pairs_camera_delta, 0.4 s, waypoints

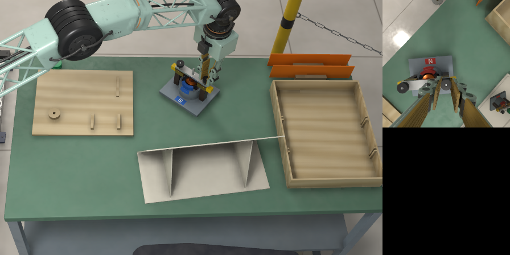R 55 -175 2040, -11 54 83, 66 67 -35, 25. Base. Camera 1740, 10 -54 -83

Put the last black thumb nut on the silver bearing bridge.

position x=+1 y=+1 z=+0 rotation rx=+0.0 ry=+0.4 rz=+0.1 grip=+12 | base forward=+0 left=+0 turn_left=+0.0
